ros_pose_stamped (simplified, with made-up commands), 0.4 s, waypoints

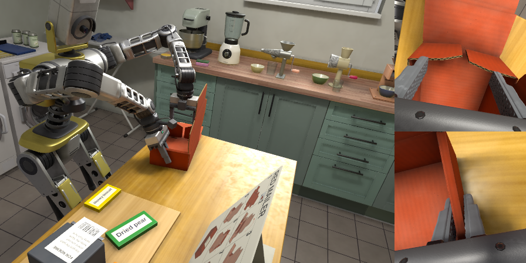R 472 -65 37, 46 4 -89, 9 -100 0, 12. L 451 148 84, 1 0 -100, 100 7 1, 84. Base. Camera 773 -940 648, -20 86 -47, 96 28 10
right_pose: {position: {x: 0.4715, y: -0.0653, z: 0.0372}, orientation: {x: -0.970, y: -0.043, z: -0.239, w: 0.011}}
right_gripper: {position: 0.0116}
left_pose: {position: {x: 0.4511, y: 0.1484, z: 0.0836}, orientation: {x: 0.683, y: 0.730, z: 0.003, w: 0.004}}
left_gripper: {position: 0.0841}
base: {forward: 0.0000, left: 0.0000, turn_left: 0.000}

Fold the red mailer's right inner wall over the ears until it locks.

right_pose: {position: {x: 0.4775, y: -0.0644, z: 0.0201}, orientation: {x: -0.959, y: -0.039, z: -0.280, w: 0.011}}
right_gripper: {position: 0.0113}
left_pose: {position: {x: 0.4513, y: 0.1493, z: 0.0805}, orientation: {x: 0.685, y: 0.729, z: 0.006, w: 0.004}}
